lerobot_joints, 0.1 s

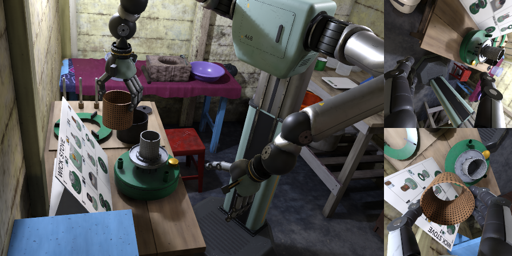R joints 111 24 -117 84 -74 20 27, 603 -166 325, 1 0 -100, -52 85 -1, 93, tips 0 -57 145, 23 49 147, 0 53 146, -23 49 147. L joints 101 54 -125 92 -43 32 -140, 543 249 224, -4 -55 -84, -7 -83 55, 126, tips 0 76 145, 23 -74 146, 0 -74 147, -23 -74 146. Torso joints 834. Base. Camera 1170 642 846, -65 -56 -52, -71 69 14
{"right_j1.pos": 111.2, "right_j2.pos": 24.2, "right_j3.pos": -117.0, "right_j4.pos": 84.3, "right_j5.pos": -73.7, "right_j6.pos": 20.1, "right_j7.pos": 27.3, "right_grip.pos": 73, "right_thumb_x.pos": 0.0, "right_thumb_y.pos": -57.0, "right_thumb_z.pos": 144.9, "right_index_x.pos": 23.0, "right_index_y.pos": 48.7, "right_index_z.pos": 146.8, "right_middle_x.pos": 0.0, "right_middle_y.pos": 53.3, "right_middle_z.pos": 146.5, "right_ring_x.pos": -23.0, "right_ring_y.pos": 48.7, "right_ring_z.pos": 146.5, "left_j1.pos": 101.0, "left_j2.pos": 54.4, "left_j3.pos": -125.0, "left_j4.pos": 92.0, "left_j5.pos": -42.8, "left_j6.pos": 32.4, "left_j7.pos": -140.5, "left_grip.pos": 100, "left_thumb_x.pos": 0.0, "left_thumb_y.pos": 75.6, "left_thumb_z.pos": 144.9, "left_index_x.pos": 23.0, "left_index_y.pos": -73.7, "left_index_z.pos": 146.5, "left_middle_x.pos": 0.0, "left_middle_y.pos": -74.0, "left_middle_z.pos": 146.5, "left_ring_x.pos": -23.0, "left_ring_y.pos": -73.9, "left_ring_z.pos": 146.5, "t1.pos": 833.7, "forward.pos": 0.0, "left.pos": 0.0, "turn_left.pos": 0.0}

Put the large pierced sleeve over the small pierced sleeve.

{"right_j1.pos": 109.4, "right_j2.pos": 24.2, "right_j3.pos": -113.6, "right_j4.pos": 92.6, "right_j5.pos": -73.3, "right_j6.pos": 16.4, "right_j7.pos": 36.4, "right_grip.pos": 61, "right_thumb_x.pos": 0.0, "right_thumb_y.pos": -44.4, "right_thumb_z.pos": 145.9, "right_index_x.pos": 23.0, "right_index_y.pos": 43.2, "right_index_z.pos": 146.8, "right_middle_x.pos": 0.0, "right_middle_y.pos": 42.2, "right_middle_z.pos": 147.2, "right_ring_x.pos": -23.0, "right_ring_y.pos": 41.6, "right_ring_z.pos": 146.5, "left_j1.pos": 101.0, "left_j2.pos": 54.3, "left_j3.pos": -125.0, "left_j4.pos": 91.9, "left_j5.pos": -42.8, "left_j6.pos": 32.4, "left_j7.pos": -140.5, "left_grip.pos": 100, "left_thumb_x.pos": 0.0, "left_thumb_y.pos": 75.7, "left_thumb_z.pos": 144.9, "left_index_x.pos": 23.0, "left_index_y.pos": -73.9, "left_index_z.pos": 146.9, "left_middle_x.pos": 0.0, "left_middle_y.pos": -73.4, "left_middle_z.pos": 146.9, "left_ring_x.pos": -23.0, "left_ring_y.pos": -74.6, "left_ring_z.pos": 146.7, "t1.pos": 833.7, "forward.pos": 0.0, "left.pos": 0.0, "turn_left.pos": 0.0}
